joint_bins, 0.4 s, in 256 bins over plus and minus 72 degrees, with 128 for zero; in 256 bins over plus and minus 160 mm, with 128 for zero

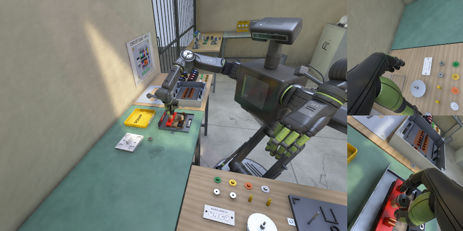R joints 110 27 -129 79 109 -103 170, 481 -275 926, -1 0 -100, -63 -78 0, 37, tips 15 21 125, 24 73 126, 6 73 125, -10 40 66, -21 39 59. L joints 108 85 -56 120 96 -103 35, 337 372 1171, 0 0 -100, -100 0 0, 96, tips 15 12 123, 21 -106 124, 4 -106 125, -13 -107 122, -28 -104 102. Torso joints 385. Base. Camera 737 584 1537, -25 -78 -58, -93 36 -8

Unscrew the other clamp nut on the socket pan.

128 128 128 129 127 129 128 68 128 133 128 128 122 128 128 124 128 128 128 128 128 128 128 128 128 128 128 128 128 128 255 128 128 128 128 128 128 128 128 128 128 128 128 128 128 128 128 128 128 128
